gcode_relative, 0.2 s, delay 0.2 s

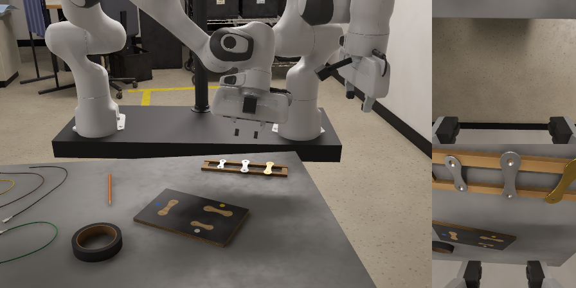R 458 164 113, 50 -13 -86, 10 99 -9, 40. L 520 418 227, 1 -1 -100, -99 -15 -1, 80. Camera 1490 132 565, -90 -4 -43, -4 100 0

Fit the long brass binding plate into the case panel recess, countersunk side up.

T1 G91 G1 X-4.8 Y16.4 Z-6.0 A1.4 B-1.6 C-2.5 S40.0
T2 G91 G1 X0.0 Y-0.1 Z0.0
